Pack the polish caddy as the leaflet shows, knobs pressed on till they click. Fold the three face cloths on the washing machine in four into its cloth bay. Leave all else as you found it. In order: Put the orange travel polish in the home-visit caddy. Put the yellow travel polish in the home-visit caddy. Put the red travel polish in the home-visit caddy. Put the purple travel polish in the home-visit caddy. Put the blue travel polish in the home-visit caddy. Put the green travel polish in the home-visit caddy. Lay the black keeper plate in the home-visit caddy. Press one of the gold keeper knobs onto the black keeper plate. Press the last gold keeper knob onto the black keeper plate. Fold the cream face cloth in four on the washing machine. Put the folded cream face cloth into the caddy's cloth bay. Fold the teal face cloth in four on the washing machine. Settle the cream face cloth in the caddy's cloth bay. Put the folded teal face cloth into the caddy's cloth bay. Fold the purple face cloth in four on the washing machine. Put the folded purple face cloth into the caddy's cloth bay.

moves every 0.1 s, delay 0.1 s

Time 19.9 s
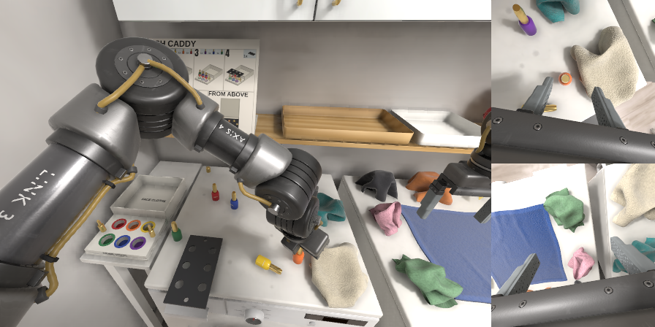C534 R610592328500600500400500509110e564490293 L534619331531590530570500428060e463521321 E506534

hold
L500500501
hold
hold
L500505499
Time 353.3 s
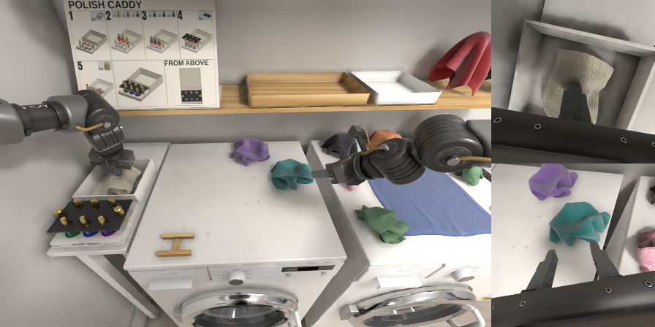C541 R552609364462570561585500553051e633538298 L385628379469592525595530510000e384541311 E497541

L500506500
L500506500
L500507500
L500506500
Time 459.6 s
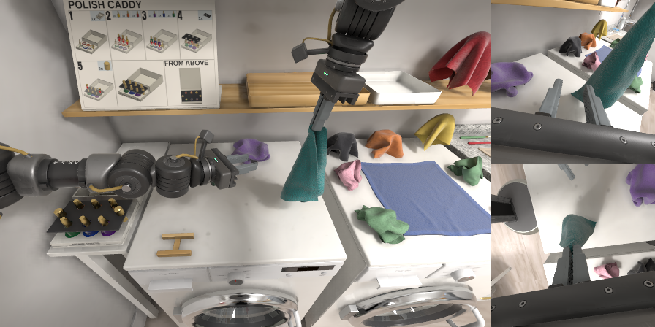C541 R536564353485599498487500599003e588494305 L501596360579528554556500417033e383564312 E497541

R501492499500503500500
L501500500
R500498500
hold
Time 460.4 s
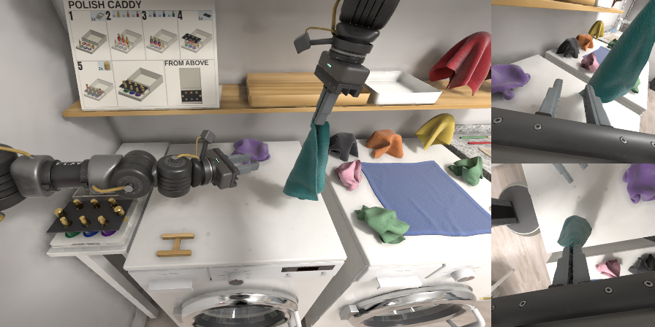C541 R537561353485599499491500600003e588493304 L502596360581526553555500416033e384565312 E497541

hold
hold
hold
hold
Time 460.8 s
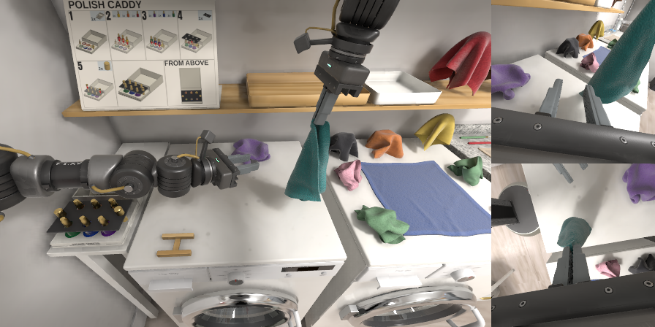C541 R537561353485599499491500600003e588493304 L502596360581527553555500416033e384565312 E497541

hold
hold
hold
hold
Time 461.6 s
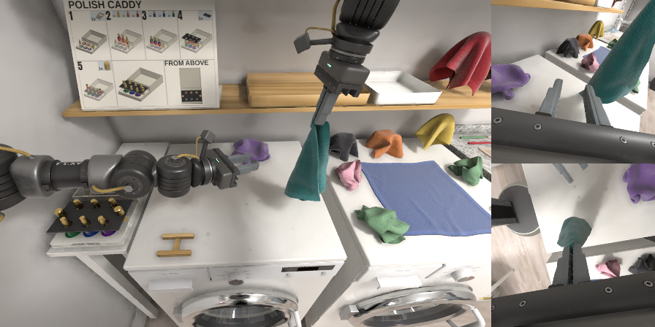C541 R537561353485599499491500600003e588493304 L502596360581527553555500416033e384565312 E497541

hold
hold
hold
hold
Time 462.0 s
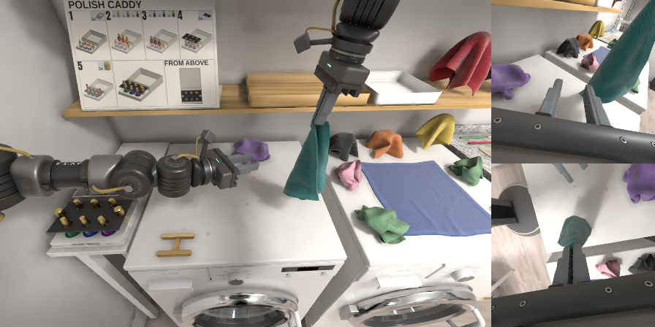C541 R537561353485599499491500600003e588493304 L502596360581527553555500416033e384565312 E497541

hold
hold
hold
hold
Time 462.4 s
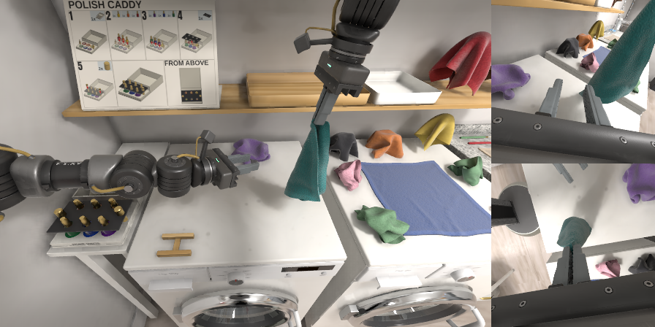C541 R537561353485599499491500600003e588493304 L502596360581527553555500416033e384565312 E497541

hold
hold
hold
hold
R500500500500501500500
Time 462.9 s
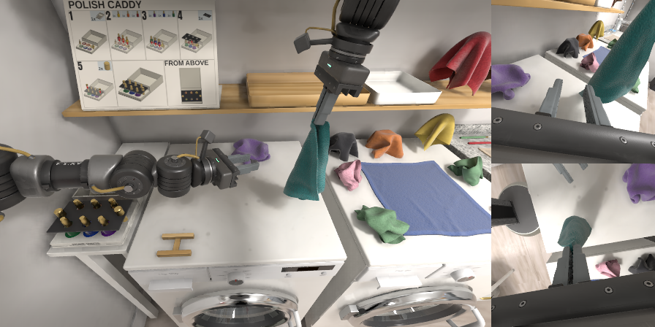C541 R537561353485599499491500600003e588493304 L502596360581527553555500416033e384565312 E497541

R500500500500502500500
R500500500500503500500 L500500499
R500499500500504500500e499496497 L501500499
R501499499500505500500e499494495 L501500499
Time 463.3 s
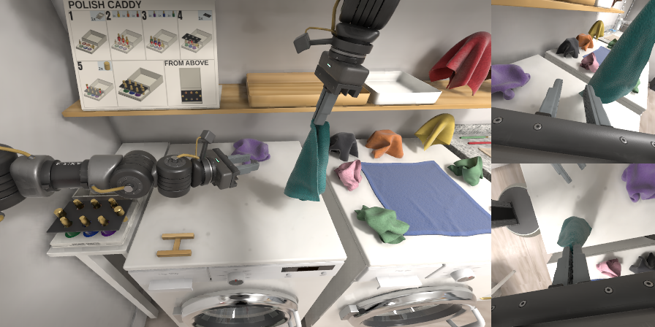C541 R537561353485599499493500600003e588493304 L502596360581527553555500416033e384565312 E497541

R500499499500506500500e500495495 L501500498500501499500
R500499499500508500500
R500499500500509500500 L501501498
R500499500500510500500 L501501498501500500500
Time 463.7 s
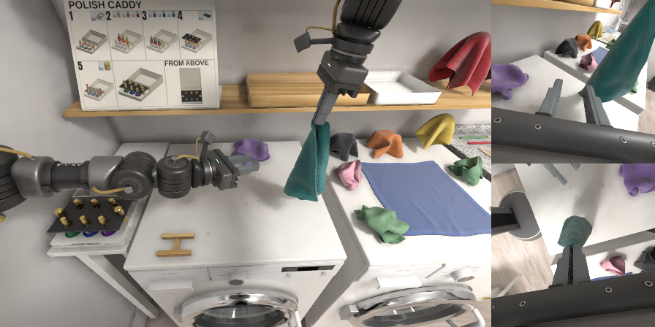C541 R537561353485599500502500600003e588491302 L502596359581526552554500416033e384565312 E497541

R501499500500511500500 L502501497501501499500
R501498499500513500500 L502500497
R500498499500514500500 L502500497
R500498499500514500500 L502500497501501499500
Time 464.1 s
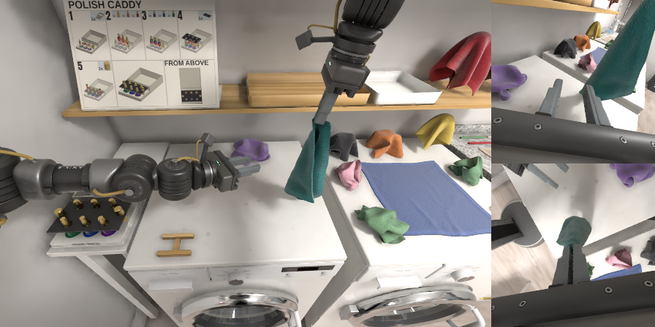C541 R537560352485599503518500598003e589492302 L503596358582525552554500416033e384567312 E497541

R501499500500515500500 L502501497
R501498500500516500500e501496496 L502501497
R500498500500517500500e499493493 L502501497500501499500
R500497499500518500500 L502501496
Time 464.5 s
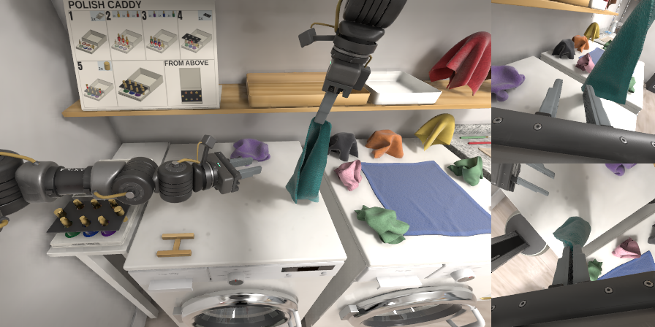C541 R537560352486599506538500592003e590492301 L504597357583524551553500415033e384568311 E497541

R500498498500519500500 L502502496501501498500
R501498499500519500500 L503501496
R502498500500520500500 L503502497501501499500
R501498500500520500500e499496497 L503501496501501499500
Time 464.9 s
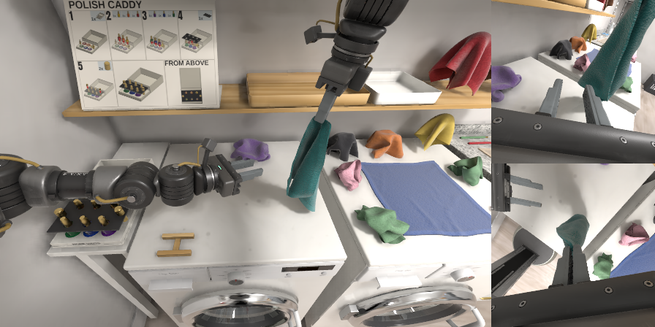C541 R537559352488599509561500580003e590491300 L505597356584521551552500414033e384570311 E497541

R501498499500520500500e496492494 L503501496
R501497499500520500500 L502501495500501499500
R501497498500521500500 L502501496501502499500
R501498499500521500500 L503502496501502498500
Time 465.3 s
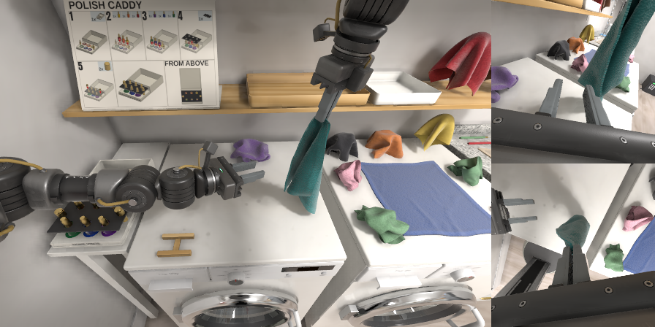C541 R538558352491599512580500560003e590489299 L506598354585520549551500414033e385572311 E497541

R501498500500521500500e495497498 L503501497
R501498499500521500500e493492494 L503501496500501499500
R501497498500521500500 L502501495501501499500
R501497498500521500500 L502501495501501499500
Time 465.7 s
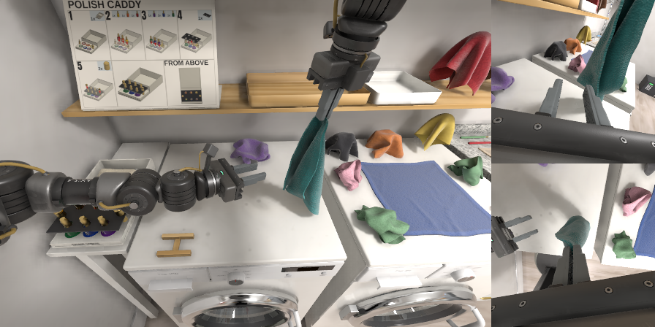C541 R538557352495599514594500534003e588487298 L507598352586518548549500413033e385574311 E497541

R501498499500520500500e494497499 L503502496501501499500
R501499500500519500500 L503501497501501498500
R501499499500519500500e492494496 L503502497
R501498498500518500500e491493494 L502501496500501499500
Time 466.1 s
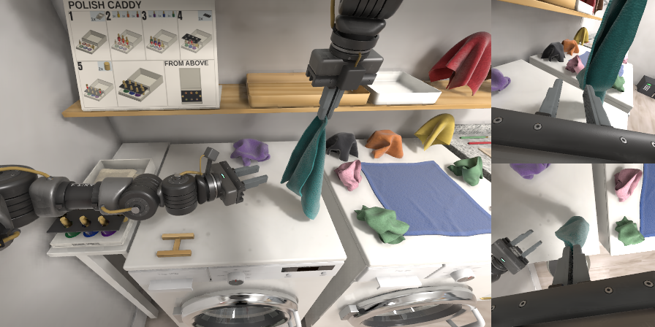C541 R539557351498599515600500508003e586486297 L508599351587516547548500412033e385576310 E497541

R501497498500518500500 L502500496501501499500
R501497498500517500500 L502500496501501499500
R502498499500516500500 L503501497500501499500
R501499500500515500500 L503501497500501499500
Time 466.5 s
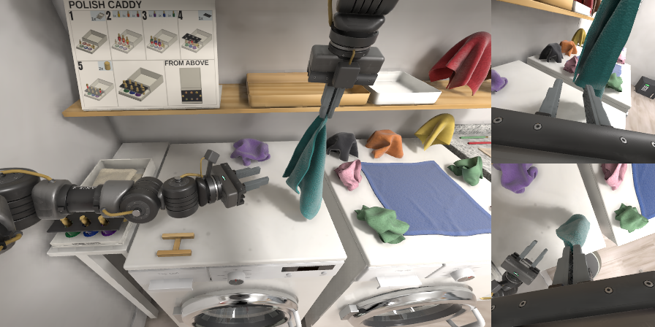C541 R539555351502599515599500484003e583484296 L509599350588514546547500412033e385578311 E497541

R501499499500514500500e492495497 L502501497
R500498499500513500500e491492494 L501501497501501499500
R501498498500512500500 L501501497
R501498499500511500500 L501501497
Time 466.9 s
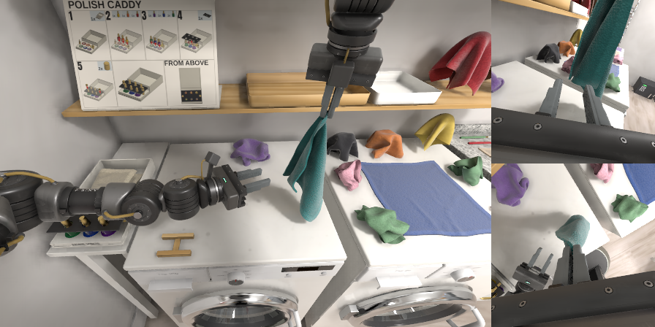C541 R539555350505599514594500466003e581483295 L509600349588513545545500411033e386579310 E497541

R501500499500510500500
R501500500500509500500 L502500499500501499500
R500499499500507500500 L501500499
R500499499500506500500
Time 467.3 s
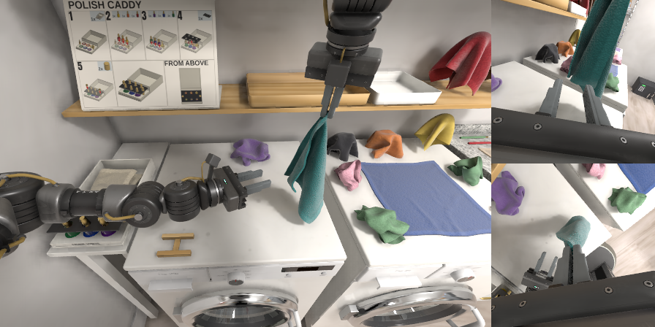C541 R540555350507599514588500453003e579482295 L510600348589512544545500411033e386580310 E497541

R500499499500505500500 L500500499
hold
R500500500499502500500
R500500500
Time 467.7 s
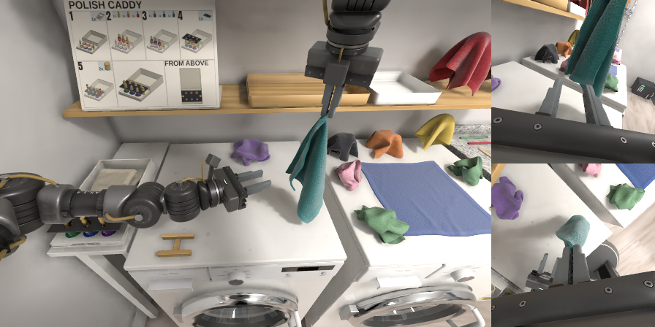C541 R540555350507599513586500449003e579482295 L510600348589512544545500411033e386580310 E497541

R500500500500501500500 L500500499
hold
R500499499
hold
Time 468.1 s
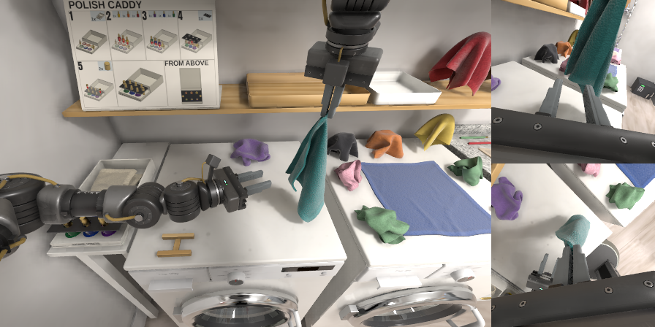C541 R540555350507599513586500449003e579483295 L510600348589512544545500410033e386580310 E497541

hold
hold
hold
hold
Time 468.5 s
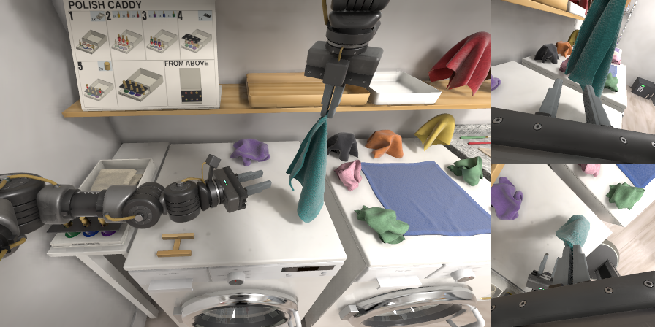C541 R540555350507599513586500449003e579482295 L510600348589512544545500410033e386580310 E497541

L501500501501501500500
L503501503501502500497
L506502506500505500500
L508503509500507500500
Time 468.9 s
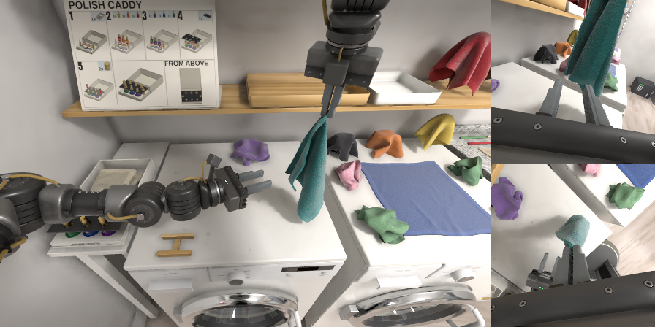C541 R540555350507599513586500449003e579482295 L511601348590511543543500410030e386580310 E497541

L509503512500509500500e510490508
L511504513500510500500
L512504515500511500500
L513505515500512500500
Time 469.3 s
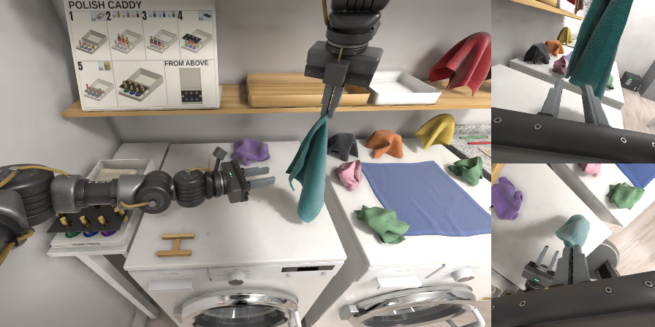C541 R540555350507599513586500449003e579482295 L515602353594511531531500405030e390577313 E497541

L513504515500512500500
L512505514500511500497
L510504513500509500497
L508503511500508500500
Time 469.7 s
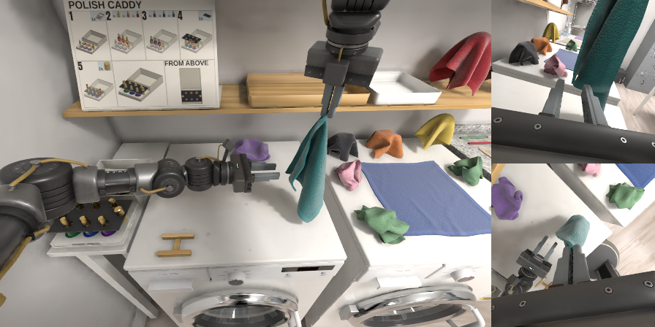C541 R540555350507599513586500449003e579482295 L520604359598511516516500401027e398577317 E497541

L506502507500506500500
L504502504500504501500
L502501502
hold
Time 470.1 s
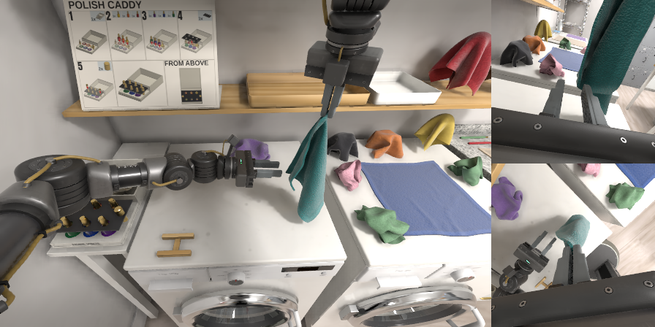C541 R540555350507599513586500449003e579482295 L522605362599512508508500400027e403576319 E497541

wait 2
L502500500
L504500500
L508501500
L511501499
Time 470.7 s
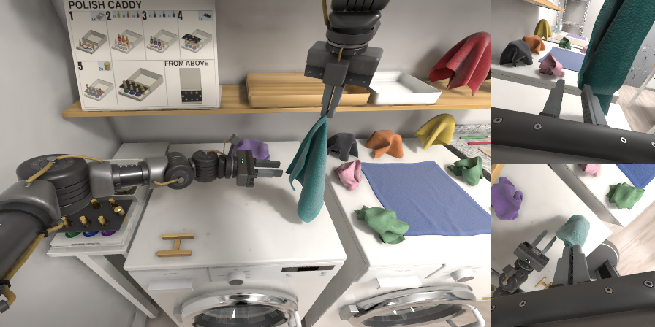C541 R540555350507599513586500449003e579482295 L523605362599512508508500400027e404576319 E497541

L514501499
L514501500
L514502500
L512502500
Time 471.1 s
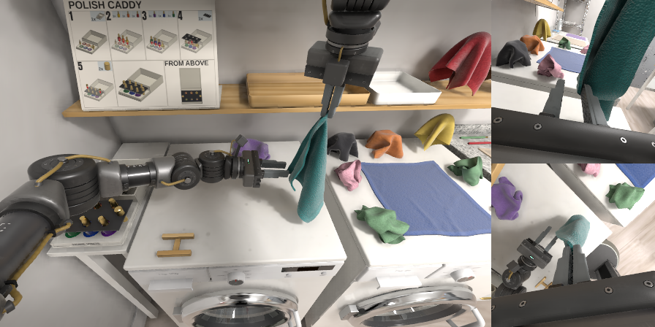C541 R540555350507599513586500449003e579482295 L527605362599512508508500400027e408577320 E497541

L509501499
L506500499
L503500500
hold
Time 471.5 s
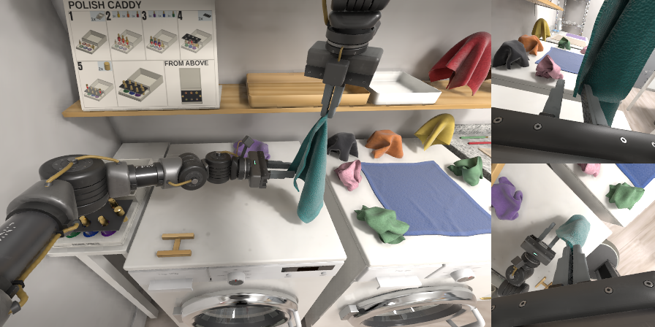C541 R540555350507599513586500449003e579482295 L531606362599512508508500400027e412578321 E497541

hold
hold
hold
hold
L500500500500500500494
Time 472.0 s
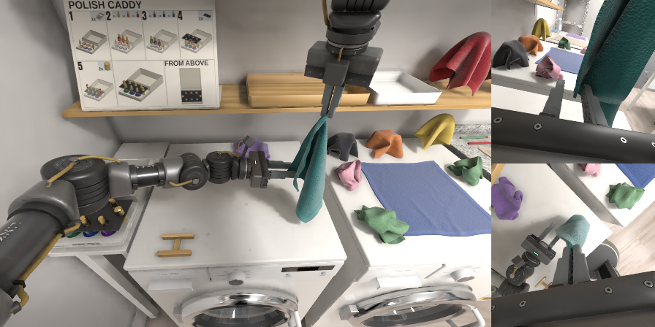C541 R540555350507599513586500449003e579482295 L532606362599512508508500400027e412578321 E497541

hold
hold
hold
L500499500500500500493
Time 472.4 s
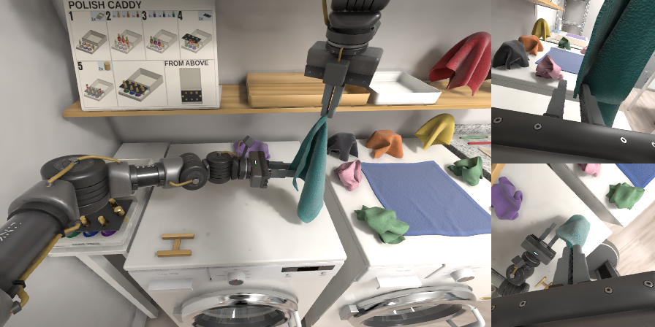C541 R540555350507599513586500449003e579482295 L532606362599512508508500400021e412578321 E497541

hold
hold
L500500499
L500500499500500500495
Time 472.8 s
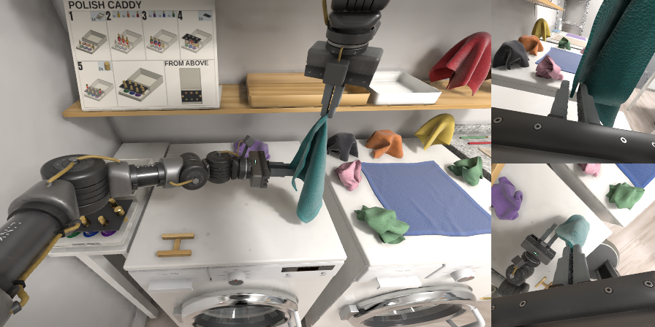C541 R540555350507599513586500449003e579482295 L532606362599512508508500400014e412578321 E497541

hold
L500500500500500500497
hold
L500500500500500500505
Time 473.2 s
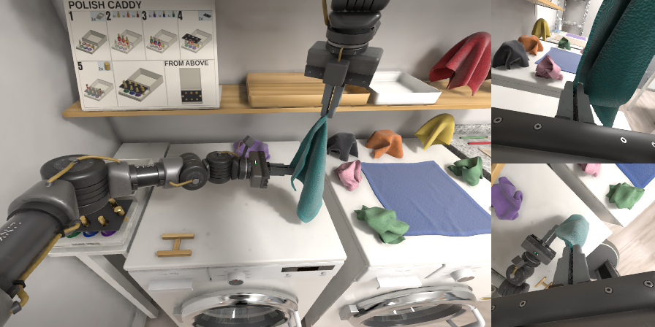C541 R540555350507599513586500449003e579482295 L532606362599512508508500400003e412578321 E497541

hold
L500500500500500500495
hold
hold
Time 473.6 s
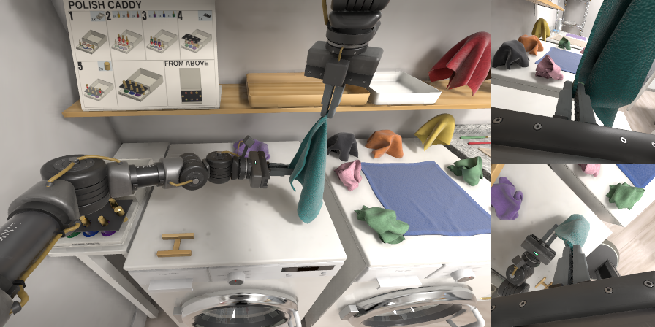C541 R540555350507599513586500449003e579482295 L532606362599512508508500400004e412578321 E497541

hold
hold
hold
hold
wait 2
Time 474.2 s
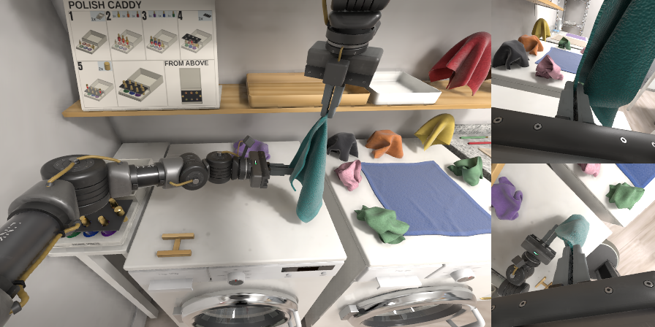C541 R540555350507599513586500449003e579482295 L532606362599512508508500400003e412578321 E497541

hold
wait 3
R500500501500499500500 L498498500
R499500501500497500500 L497496500500500501500
R498500502500495500500 L495494500499500502500
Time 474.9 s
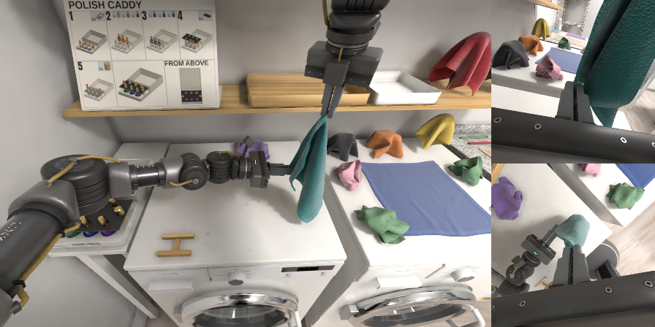C541 R540555350507599513586500449003e579482295 L532606362599512508508500400003e412578321 E497541

R497500502500494500500 L494493499499499503500
R497500502501493500500 L493493499500499504500
R496500503501492500500 L492492500500499504500
R496500503501491500500 L491491499499500504500
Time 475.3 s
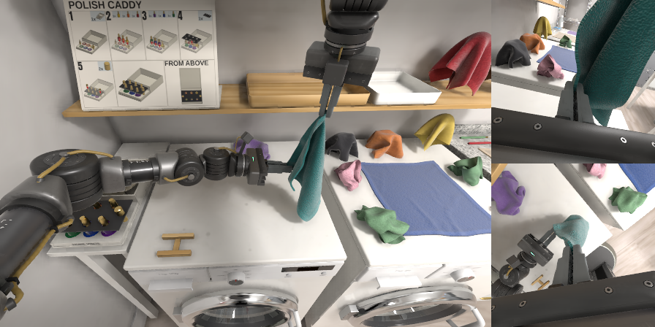C541 R539555351506599514590500456003e578483295 L529603362598516509509500400003e409574321 E497541

R496500504500490501500 L490489500499500505500
R495501504500488501500 L489488500499500506500
R495501505501487501500e499499499 L488488500499499506500
R495501505501486500500 L487488499499499507500
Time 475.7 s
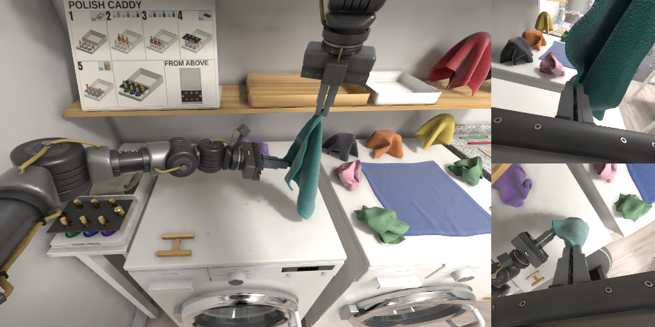C541 R537555353503599515595501469003e579483296 L526599362597522509510499400003e406567321 E497541

R494500505501486500500 L486488499499499507500
R493501505501485501500 L485487499499499507500
R494502506501484501500 L484487500498499508500
R494503506501483501500 L484487500498499508500
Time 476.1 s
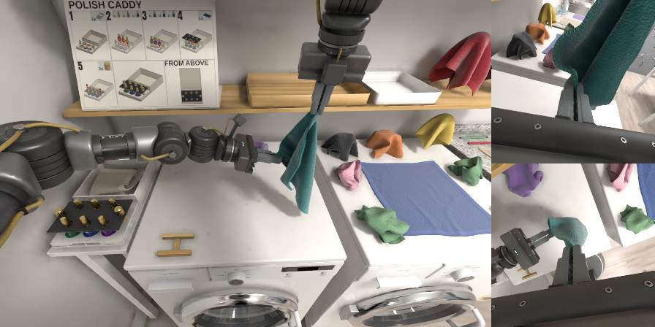C541 R535556355500599516599502488003e578483296 L520594362594531510511499401003e402558320 E497541

R493503506501482500500 L483487500498499509500
R492503506501481501500 L482487500499499509500
R491503506501481501500 L481486500499499509500e493468494
R492504507501481501500 L481488499498499509500
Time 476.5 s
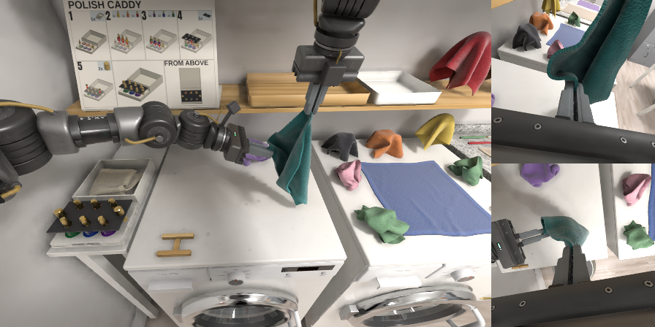C541 R532557357495598517599503512003e578484297 L513589362590542511513498401003e398548319 E497541

R492504507501480500500 L481488499498499510500
R492505507501480501500e500507507 L480489500498499510500
R491505507501480501500e501509509 L479489500498498510500
R492505507501480501500 L479490500498498510500
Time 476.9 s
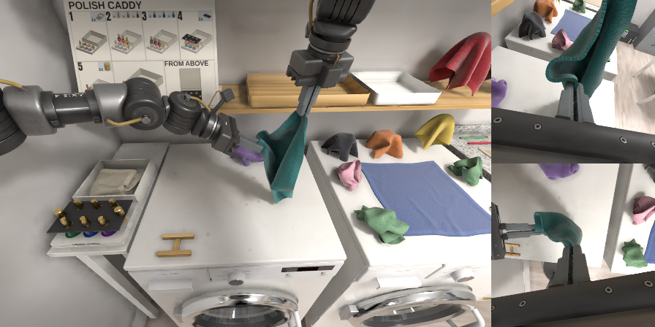C541 R529559360490598516592503538003e578485299 L505585361584553511515497401003e396536316 E497541

R492505507501479501500 L479491499498499510500
R492506506501479501500 L479492499498499510500
R491507506501479501500 L479493499498498511500
R491507506502479500500 L479494500499498511500
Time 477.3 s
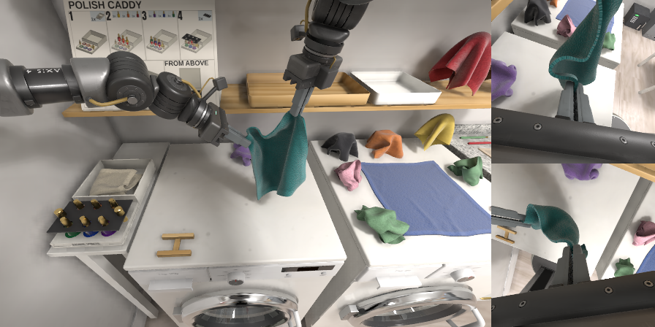C541 R525561363485598513578504562003e577488302 L497581361576564511517497401003e395527313 E497541

R492507507502479501500 L479495500499499510500
R492508506501480501500e496510511 L479496499498499510500
R492508506501480501500e495511512 L479496499498498510500
R492508506501480501500 L480497499498498510500
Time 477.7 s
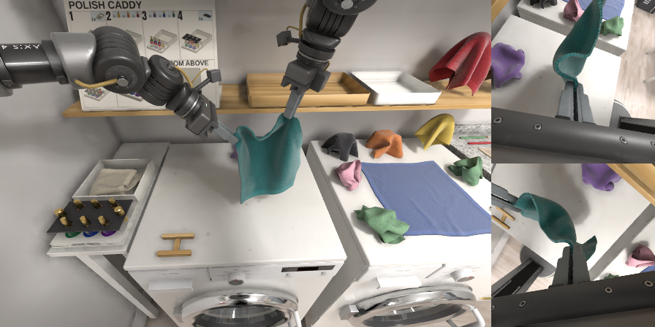C541 R522564365480598510557503582003e576491305 L489579361566574511519498402003e395519310 E497541

R493508506501481500500 L480498499498499509500
R493508505501482500500 L481498499499499509500
R493508506501482501500e492510510 L481499500499499509500
R493509505501482501500e494510510 L482500500499499509500
